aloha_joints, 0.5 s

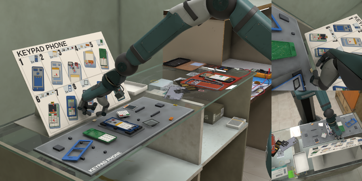R joints -4 43 88 7 -19, 735 47 24, 11 -19 -98, 95 32 5, 6, tips 17 32 106, 18 62 108, 6 43 74. Torso joints 675. Camera 74 1033 534, 43 -84 -33, -89 -45 -1
[-0.065, 0.752, 1.539, 0.128, -0.328, 0.06, 0.017, 0.032, 0.106, 0.018, 0.062, 0.108, 0.006, 0.043, 0.074, 0.675]

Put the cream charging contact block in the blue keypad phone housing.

[-0.063, 0.786, 1.543, 0.091, -0.321, 0.07, 0.017, 0.031, 0.106, 0.018, 0.062, 0.107, 0.006, 0.043, 0.074, 0.675]
